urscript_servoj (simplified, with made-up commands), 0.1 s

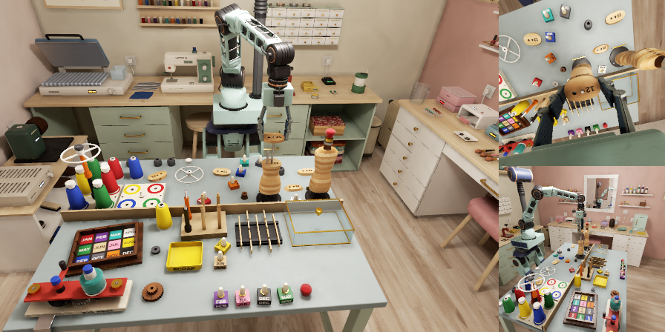R joints 12 32 38 76 -19 78 26, 565 117 1161, 0 1 -100, 1 100 1, 75. Torso joints 419. Base. Camera 1508 -73 1683, -82 9 -57, 9 100 3
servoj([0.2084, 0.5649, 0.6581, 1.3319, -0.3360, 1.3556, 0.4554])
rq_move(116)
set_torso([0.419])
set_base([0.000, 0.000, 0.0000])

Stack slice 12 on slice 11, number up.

servoj([0.2104, 0.5697, 0.6538, 1.3506, -0.3382, 1.3319, 0.4570])
rq_move(133)
